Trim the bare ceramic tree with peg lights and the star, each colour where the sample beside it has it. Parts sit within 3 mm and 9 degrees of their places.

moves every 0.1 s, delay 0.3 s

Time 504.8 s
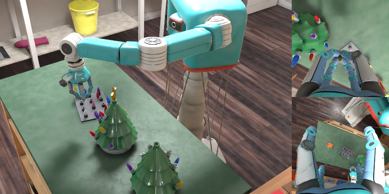C538 R482620627501600500518500402126t500427623i572500623m500572623r428500623e487601690 L445701508509599489405506468007t500509623i510500623m500489623r490500623e510645496

L521482455494500495500
L525486456494500495500
L529491458494500495500
L534497461494500495500
L538501465495500496500
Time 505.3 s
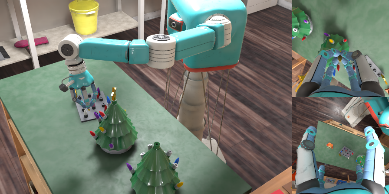C538 R482620627501600500518500402126t500427623i572500623m500572623r428500623e487601690 L454690483519596479406511467007t500509623i510500623m500489623r490500623e516639489

L542507469495500496500
L544512473496500496500
L545515477497500497500
L545517480497500498500
L542519483497500498500
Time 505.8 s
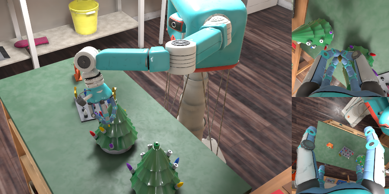C538 R482620627501600500518500402126t500427623i572500623m500572623r428500623e487601690 L474691463526591469407515466007t500509623i510500623m500489623r490500623e531637478

L537519486498500498500
L525516490
L513511494
L505505498
hold
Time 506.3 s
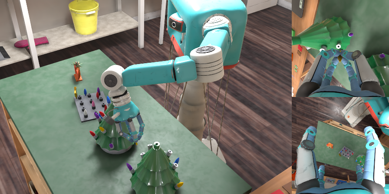C538 R482620627501600500518500402126t500427623i572500623m500572623r428500623e487601690 L496702453530589465408517465007t500509623i510500623m500489623r490500623e550638469

L501499500
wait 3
L501502500499500499500
L501505499499500498500
L502507498499500498500
L503508498e497499501
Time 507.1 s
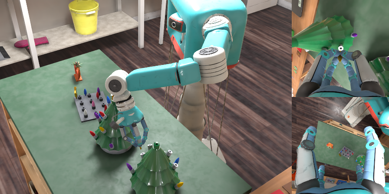C538 R482620627501600500518500402126t500427623i572500623m500572623r428500623e487601690 L498704451530589465408517465007t500509623i510500623m500489623r490500623e553638468

L504507497e500500500
L503505497e499501500
L503505497e499501500
L503504498e500503499
L502503499
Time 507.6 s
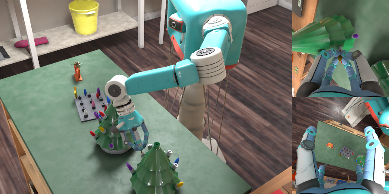C538 R482620627501600500518500402126t500427623i572500623m500572623r428500623e487601690 L499708450532587464408519465007t500509623i510500623m500489623r490500623e552639468

L502502499t500492496i488499494m501513493r512499494
Lt500497499i496500498m500505498r504500498
L501498500t500501500i501500500m500499500r499500500
Lt500502500i502500500m500498500r498500500
Lt500503500i503500500m500497500r497500500
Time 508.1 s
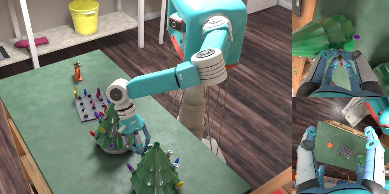C538 R482620627501600500518500402126t500427623i572500623m500572623r428500623e487600690 L500711449532588464408519465007t500509623i510500623m500489623r490500623e552640468

Lt500504499i504500499m500496499r496500499
Lt500505500i504500500m500495500r496500500
Lm500497500
hold
Lt500501500
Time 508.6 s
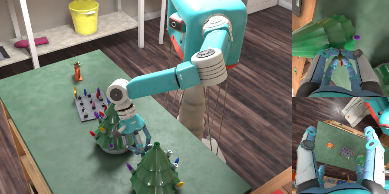C538 R482620627501600500518500402126t500427623i572500623m500572623r428500623e487601690 L500711449532588464408519465013t500513623i513500623m500486623r487500623e552640468

Lr499500500
hold
L500497501
L498491503
L496485508
L497480517500499501500
L500478526501499501500
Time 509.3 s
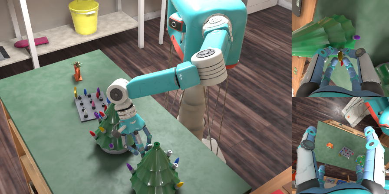C538 R482620627501600500518500402126t500427623i572500623m500572623r428500623e487601690 L500711449532587464408519465020t500517623i516500623m500483623r483500623e552640468

L504478537502499502500
L505479545502498502500
L505481549503497503500
L504483551503498503500
L501486551504498504500
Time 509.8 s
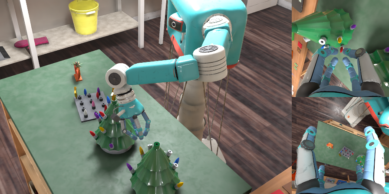C538 R482620627501600500518500402126t500427623i572500623m500572623r428500623e487601690 L499701461530589465408517464020t500517623i516500623m500483623r483500623e553636468

L498488551504497504500e487495505
L494492551505496505500e481495508
L489496551505496505500
L484500550506496505500
L480503549506496506500
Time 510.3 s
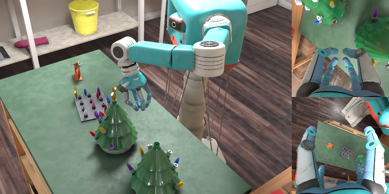C538 R482620627501600500517500402126t500427623i572500623m500572623r428500623e487601690 L500693489526592472409513461020t500517623i516500623m500483623r483500623e550633470

L478507546506496507500
L476510544506496507500
L474514542506496506500
L471515541505496506500e469510520
L470517539505496506500e470510522
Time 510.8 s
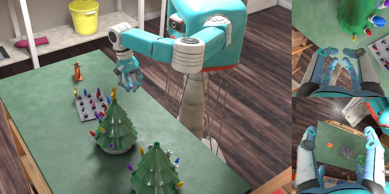C538 R482620627501600500518500402126t500427623i572500623m500572623r428500623e487601690 L491694516517597483411508455020t500517623i516500623m500483623r483500623e535634476

L470518538505497506500
L469520536504497505500
L468520535503497505500
L468521534503498504500
L469522533503498504500
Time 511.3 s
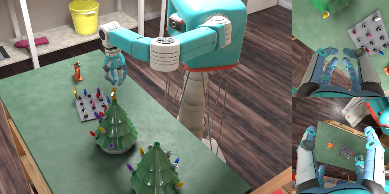C538 R482620627501600500518500402126t500427623i572500623m500572623r428500623e487601690 L475704538508599494414504450020t500517623i516500623m500483623r483500623e518641487

L472523530502498503500
L476523526502499503500
L484519517
L493513508
L498506503
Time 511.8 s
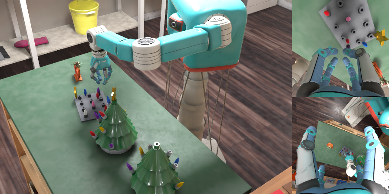C538 R482620627501600500518500402126t500427623i572500623m500572623r428500623e487601690 L457716557502600499416501446020t500517623i516500623m500483623r483500623e505650504

hold
hold
hold
L502505499501499501500
L503513500
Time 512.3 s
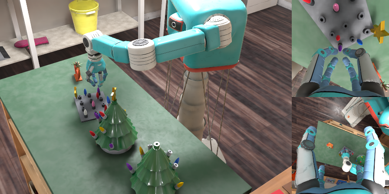C538 R482620627501600500518500402126t500427623i572500623m500572623r428500623e487601690 L452723562500600500416501446020t500517623i516500623m500483623r483500623e502655510

L502518500
L501518500t500496500i496500500m500504500r504500500
L501512500t500495500i495500500m500505500r505500500
L501506501t500495500r505500500
L501502501t500495500i495500500m500505500r506500500
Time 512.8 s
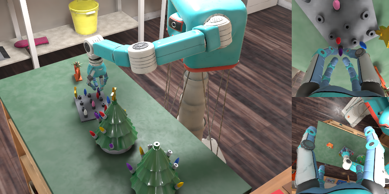C538 R482620627501600500518500402126t500427623i572500623m500572623r428500623e487601690 L453729562500600501417501445020t500517623i516500623m500483623r483500623e502658510

L501500500t500495500i495500500m500505500r506500500
Lt500499500i499500500m500505500r502500500
Lt500496497i494500496m500506496r507500496
Lt500492494i488500492m500512492r513500491
L501498500t500488492i483500489m500516489r517500488
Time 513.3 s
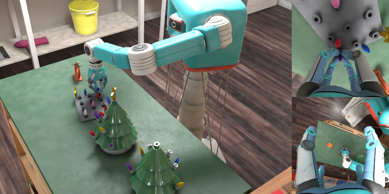C538 R482620627501600500518500402126t500427623i572500623m500572623r428500623e487601690 L453732562500600501417500445009t500511624i511500624m500488624r489500624e502660510

L501489500t500489494i484500491r516500490
L502479499m500515491
L507474493499500501500
L513473485498500501500
L521472475498500501500
